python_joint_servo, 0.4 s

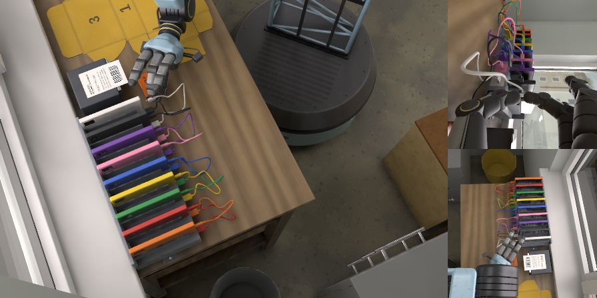R joints 50 74 0 119 -61 -95 -9, 608 -283 832, 98 18 -3, 4 -3 100, 4, tips 0 -15 158, 30 92 177, 0 12 161, -30 93 177. Torso joints 564. Camera 1074 108 2052, -31 -13 -94, -38 92 0
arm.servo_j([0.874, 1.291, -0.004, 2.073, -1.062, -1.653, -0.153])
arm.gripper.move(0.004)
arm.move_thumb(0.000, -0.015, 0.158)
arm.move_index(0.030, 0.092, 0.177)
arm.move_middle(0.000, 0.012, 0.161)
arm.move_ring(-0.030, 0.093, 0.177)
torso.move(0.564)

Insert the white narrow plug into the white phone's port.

arm.servo_j([0.880, 1.297, 0.002, 2.080, -1.040, -1.659, -0.165])
arm.gripper.move(0.000)
arm.move_thumb(0.000, -0.005, 0.152)
arm.move_index(0.030, 0.094, 0.176)
arm.move_middle(0.000, -0.003, 0.153)
arm.move_ring(-0.030, 0.094, 0.177)
